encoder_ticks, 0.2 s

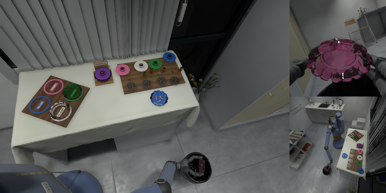R joints 61 34 -135 47 -14 -81 -76, 892 -756 378, 57 -81 10, -71 -55 -43, 115, tips 0 -68 178, 15 67 178, -15 72 179. Torso joints 460. Base. Camera 361 -396 1908, 45 25 -86, 58 -81 7
2739,2430,514,2579,1889,1128,1183,115,0,-68,178,15,67,178,-15,72,179,460,0,0,2048

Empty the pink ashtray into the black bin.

2686,2376,494,2465,1897,1066,1181,100,0,-53,178,15,52,179,-15,61,180,460,0,0,2048
